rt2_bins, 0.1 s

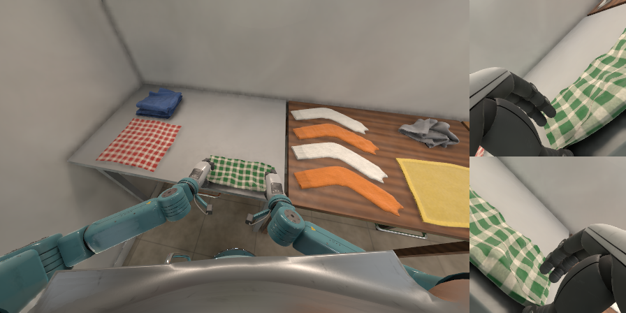R 374 -141 849, 37 -6 -93, 92 -14 37, 43, tips 15 18 124, 21 76 125, 4 75 125. L 432 83 848, 36 -11 -93, -89 27 -37, 43, tips 15 -18 124, 21 -76 125, 4 -75 125. Base. Head -3 54. Camera 127 -4 1395, 58 -3 -81, -5 -100 0

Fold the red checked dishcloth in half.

0 128 128 128 128 128 128 143 128 128 128 128 128 128 128 128 128 128 128 128 128 128 128 143 128 128 128 128 128 128 128 128 128 128 128 128 128 128
